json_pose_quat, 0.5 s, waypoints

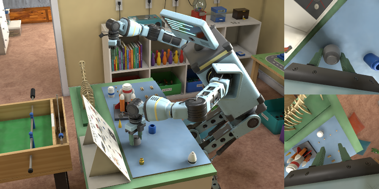R 659 -225 270, 0 0 -100, -18 -98 0, 42. L 561 388 36, 0 0 -100, -71 -71 0, 54. Base. Camera 642 1802 1096, -7 -87 -48, -100 8 0
{"right": {"position": [0.659, -0.225, 0.270], "rotation": [0.000, 0.996, -0.092, -0.001], "gripper": 0.042}, "left": {"position": [0.561, 0.388, 0.036], "rotation": [0.002, 0.923, -0.384, 0.001], "gripper": 0.054}, "base": [0.000, 0.000, 0.000]}

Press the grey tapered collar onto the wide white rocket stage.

{"left": {"position": [0.576, 0.237, 0.166], "rotation": [0.002, 0.923, -0.384, 0.000], "gripper": 0.044}}
